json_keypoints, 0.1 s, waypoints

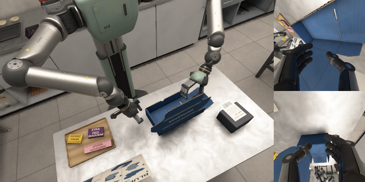R 517 -135 127, 5 34 -94, -99 11 -1, 36, tips 0 -30 145, 23 24 147, 0 24 146, -23 24 146. L 582 147 127, 22 -74 -64, 57 63 -53, 36, tips 0 28 146, 23 -26 147, 0 -26 147, -23 -26 147. Base. Camera 896 -281 867, -56 24 -80, 52 85 -11
{"right": {"points": [511.2, -175.4, 239.9, 544.8, -137.7, 127.6, 489.4, -131.5, 126.9], "thumb": [0.0, -29.9, 144.7], "index": [23.0, 23.5, 146.5], "middle": [0.0, 23.6, 146.2], "ring": [-23.0, 23.7, 146.3]}, "left": {"points": [555.1, 235.4, 203.5, 597.6, 164.4, 112.1, 565.7, 128.9, 142.3], "thumb": [0.0, 27.8, 145.5], "index": [23.0, -26.5, 146.7], "middle": [0.0, -26.4, 146.8], "ring": [-23.0, -26.3, 146.8]}, "base": [0.0, 0.0, 0.000]}

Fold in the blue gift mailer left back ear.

{"right": {"points": [514.4, -160.8, 243.4, 546.0, -129.8, 128.6, 492.0, -123.7, 128.3], "thumb": [0.0, -27.3, 145.0], "index": [23.0, 23.8, 146.8], "middle": [0.0, 24.3, 146.5], "ring": [-23.0, 24.4, 146.5]}, "left": {"points": [557.5, 252.2, 197.0, 604.6, 183.7, 105.7, 570.4, 146.1, 135.2], "thumb": [0.0, 30.8, 145.5], "index": [23.0, -29.3, 146.7], "middle": [0.0, -28.1, 146.9], "ring": [-23.0, -28.0, 146.9]}, "base": [-0.1, 0.2, 0.001]}
